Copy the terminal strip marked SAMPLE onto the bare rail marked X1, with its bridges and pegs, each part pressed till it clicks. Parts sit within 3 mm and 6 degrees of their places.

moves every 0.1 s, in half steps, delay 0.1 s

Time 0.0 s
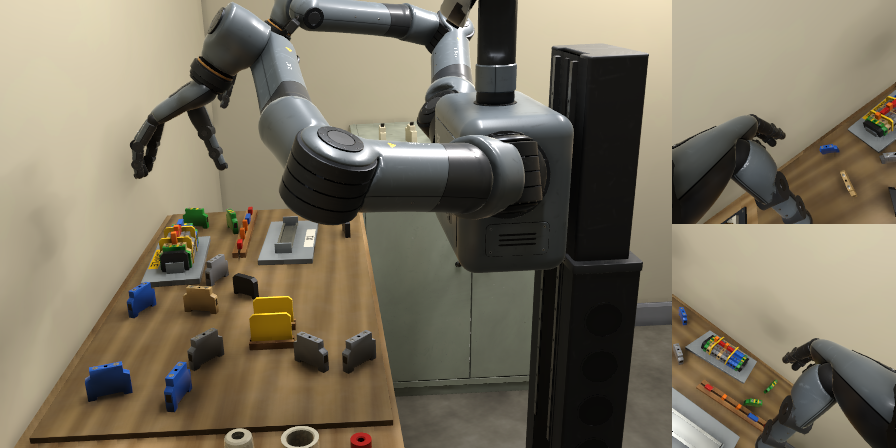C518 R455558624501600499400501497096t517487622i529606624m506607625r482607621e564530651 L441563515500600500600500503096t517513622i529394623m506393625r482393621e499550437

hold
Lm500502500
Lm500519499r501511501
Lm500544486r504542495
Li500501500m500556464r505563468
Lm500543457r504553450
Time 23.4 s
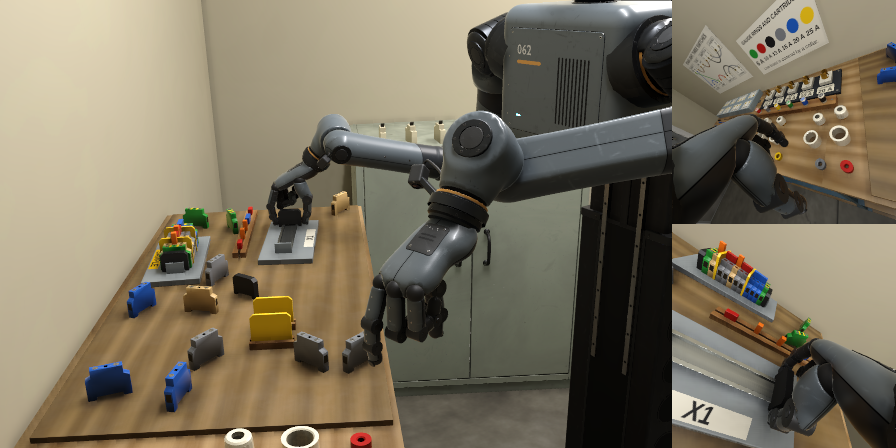C518 R472624628499600499403499522032t514514623i527580625m506545564r486543556e584596628 L520592421500600500572500569048t517498624i527410626m506456575r487460566e627530420

R464432510500502500500t500494500i500504500m500500502r500499502
R432434515500506500500t502489500i501510500m500499505r500499505
R408452521500508498500t502486500i501514500m500500506r500499506
R398468525500510498500i501511500m500500506r500499505
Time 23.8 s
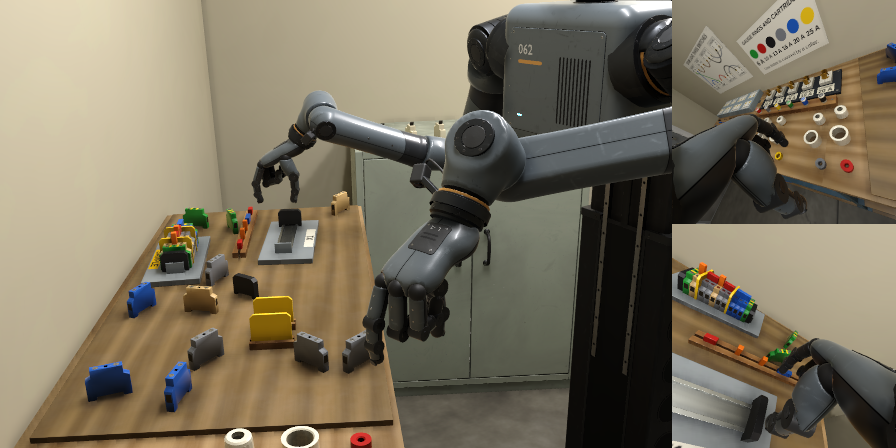C518 R460611631499600499403500525047t516503623i527589625m506544568r487542560e567593630 L520592421500600500572500569048t517498624i527410626m506456575r487460566e627530420

R394480529500510500500i501505500m500500506r500499505 L498500500
R394488529502510502500r500499504
R394496529502512502500t501500500r500499503
R396504529502512500500m500500501 L500500500
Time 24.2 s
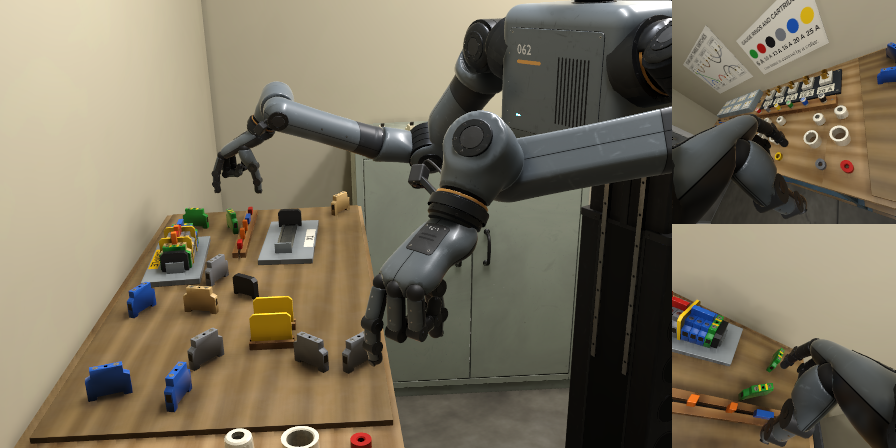C518 R437609637500600499406500533055t516498623i528594625m506544574r487540565e545586629 L520592421500600500572500569048t517498624i527410626m506456575r487460566e627530420

R396514529502510500500m500500501r500500501
R402524525502508502500
R430530519500506502500
R458532512500504502500
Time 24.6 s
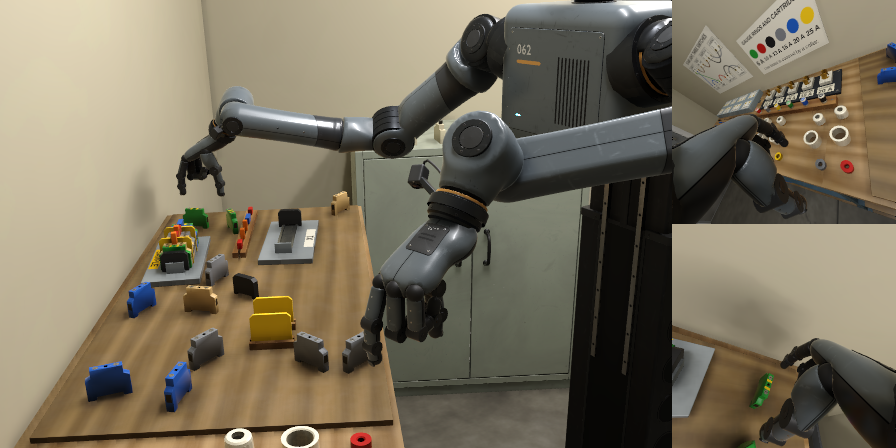C518 R417613642501600499408501539054t517498623i528594625m506544575r487540566e528576623 L519592421500600500572500569048t517498624i527410626m506456575r487460566e627530420

R482522506
hold
R500504500502500502500
hold
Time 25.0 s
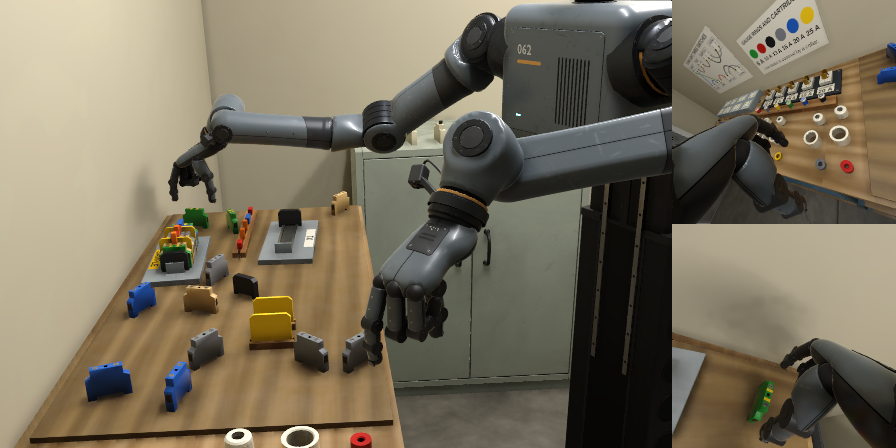C518 R415616643500600500408500539054t517498623i528594625m506544575r487540566e525574621 L520592421500600500572500569048t517498624i527410626m506456575r487460566e627530420

R500502498
hold
R502502498t500504500i500498500
R500516498498502500500t500506500i500496500
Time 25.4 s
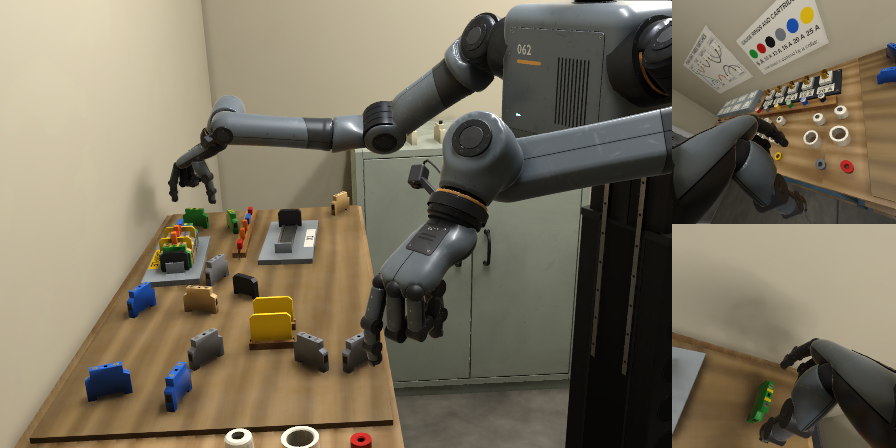C518 R415616643500600500408500539053t517499623i528594625m506544575r487540566e526575621 L520592421500600500572500569048t517498624i527410626m506456575r487460566e627530420

R498530496498502498500t500506500i500496500
R496534494t500506500i500496500
R498528496t500506500i500496500
R500516498t500505500i500496500
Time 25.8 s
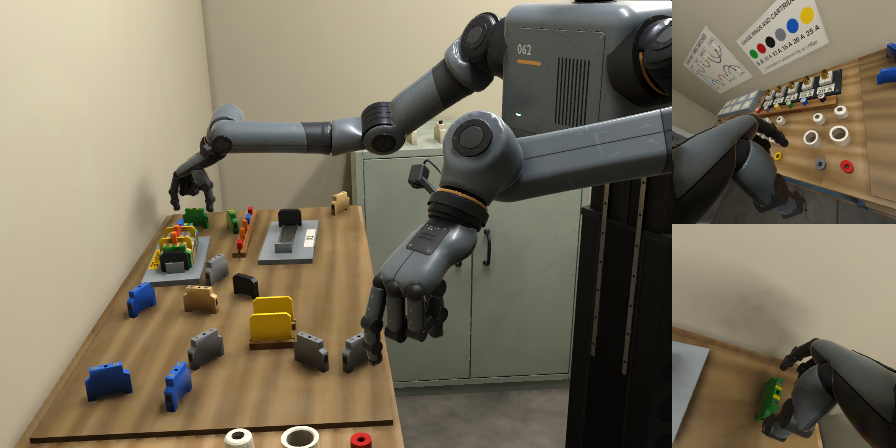C518 R414622642501600499408501540043t517507623i527589625m506544575r487540566e525575619 L519592421500600500572500569048t517498624i527410626m506456575r487460566e627530420

R502506502t500505500i500496500
Rt500504500i500496500
Ri500496500
Rt500503500i500495500
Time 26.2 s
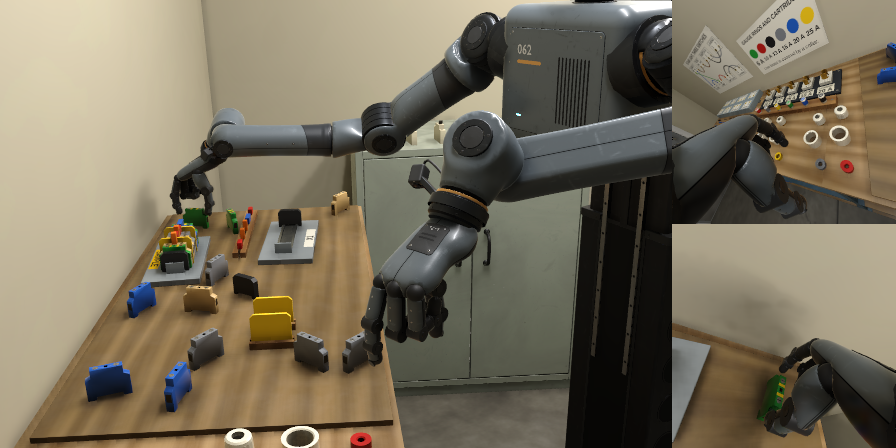C518 R415623642501600499408501540036t517511623i527584625m506544575r487540566e525575619 L520592421500600500572500569048t517498624i527410626m506456575r487460566e627530420

Ri500495500
Ri500495500
Rt500503500i500495500
Ri499495500
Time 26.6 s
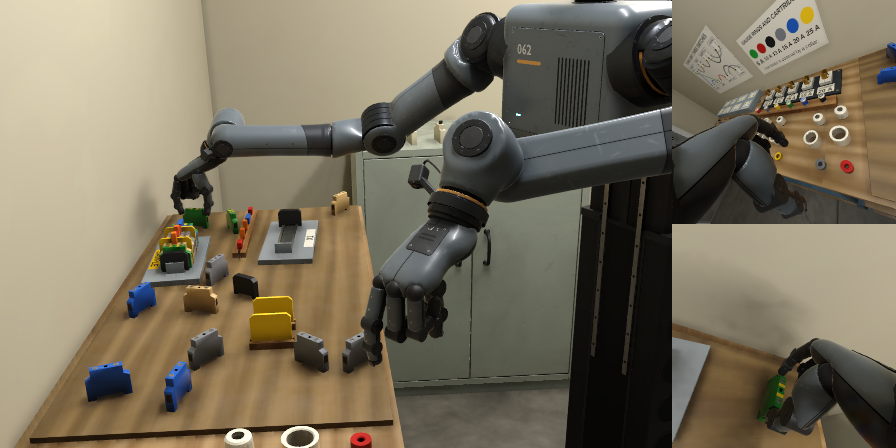C518 R415623642501600499408501540031t517514623i526578625m506544575r487540566e525575619 L520592421500600500572500569048t517498624i527410626m506456575r487460566e627530420

Rt499504500i499495500
Rt499504500i499495500
Rt500504500i500494500
Rt500499500i499494500
